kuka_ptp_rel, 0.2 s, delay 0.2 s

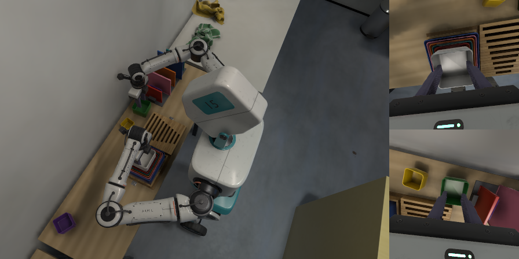R joints 99 31 -107 80 100 -79 45, 537 -180 951, 0 0 -100, 5 -100 0, 39. L joints 89 34 -84 117 92 -96 82, 372 105 990, 0 1 -100, -2 -100 -1, 69. Torso joints 399. Base. Camera 94 427 2172, 9 -43 -90, -91 -39 10

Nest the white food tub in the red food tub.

R: PTP_REL {A1 0.01, A2 0.03, A3 0.00, A4 0.07, A5 -0.01, A6 0.01, A7 0.03}
L: PTP_REL {A1 -2.17, A2 0.05, A3 -1.58, A4 -0.08, A5 -2.90, A6 1.66, A7 -0.14}
L: GRIP(76.5)
